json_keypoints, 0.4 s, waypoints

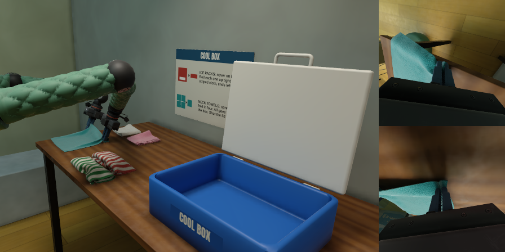R 772 -21 24, -27 25 -93, -7 -97 -24, 4. L 810 203 26, -43 6 -90, 89 -12 -44, 4. Camera -76 -1317 525, 74 61 -27, 64 -77 3
{"right": {"points": [804.1, -50.7, 135.9, 772.5, -9.1, 27.2, 770.9, -32.8, 21.3]}, "left": {"points": [861.4, 195.8, 134.0, 820.1, 202.0, 20.9, 799.1, 204.9, 31.2]}}

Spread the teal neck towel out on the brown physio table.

{"right": {"points": [803.1, -56.4, 134.9, 772.2, -7.5, 28.1, 769.4, -44.6, 18.8]}, "left": {"points": [864.0, 195.3, 133.7, 826.2, 200.8, 18.8, 797.8, 204.8, 32.8]}}
